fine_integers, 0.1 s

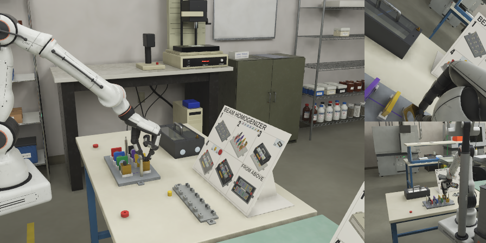R 550 -166 85, -4 0 -100, 96 -28 -3, 0, tips 20 50 176, 24 80 178, 9 64 89, -14 61 79, -31 60 72. Camera -135 -1315 625, 58 76 -29, 80 -60 0
54970,-16611,8521,-25014,-18674,491,21,2024,5036,17596,2352,7997,17815,946,6377,8898,-1417,6095,7939,-3130,5970,7192

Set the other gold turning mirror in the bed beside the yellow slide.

54973,-16689,8117,-25000,-18677,491,0,2140,5970,17345,2481,7043,17494,936,6359,8856,-1435,6090,7948,-3063,5960,7168
